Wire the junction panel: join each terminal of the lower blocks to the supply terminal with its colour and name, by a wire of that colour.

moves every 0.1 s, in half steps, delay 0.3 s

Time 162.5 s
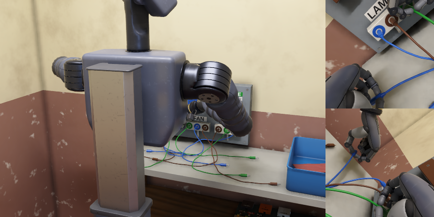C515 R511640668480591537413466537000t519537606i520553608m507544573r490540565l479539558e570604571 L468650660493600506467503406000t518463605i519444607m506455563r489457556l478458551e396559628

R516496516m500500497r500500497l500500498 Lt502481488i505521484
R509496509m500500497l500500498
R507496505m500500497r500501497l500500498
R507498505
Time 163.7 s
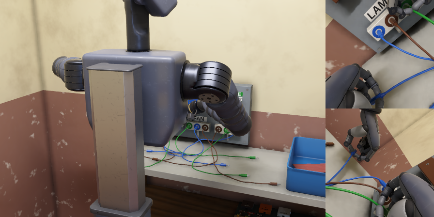C515 R512641669480591537414466537000t519538606i519552609m507544563r490541557l478541551e569604571 L469650661493600506467503406000t517463605i519444607m506455563r489457556l478458551e396559629

R499486492t499491501i498511500r500500503 L527464492503526496500
R504470485498502500500t499492501m500500502r500500502l500500502e528488494 L531462492503528494500
R511448474496510499500t500497500i500502500m500501505r500500502e545482486 L531462492503528494500e496474499
R514416466496522501500t500501500r500500502 L533460492505528495500
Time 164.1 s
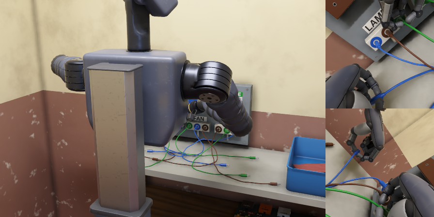C515 R512640669480591537414466537003t518534606i518560607m507543570r490540561l478539557e570604570 L473645660496600508456505411000t517463605i519444607m506455563r489457556l478458551e395557628

R517402456492530501500t500501500i500499500r500500502l500500502 L533458492505528493500
R514404450490532501500t500501500r500500502 L533462492503528494500
R512408450490534499500r500500502 L533464492503528494500
R516414450488534500500 L535466491503530494500
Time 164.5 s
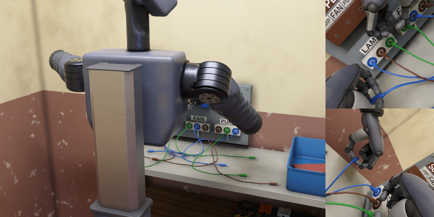C515 R514627662484592536418467547010t518530606i518564608m507544574r490540563l478539558e578601567 L480637659502599511438510422000t517463605i519444607m506455563r489457556l478458551e394552628

R529428444488536502500 L537468491503530494500t503481490i505521483
R544448436488536502500 L539470489505528495500
R558472430488534502500 L541470487505528495500e523472507
R567490427488534502500 L541470489503528494500
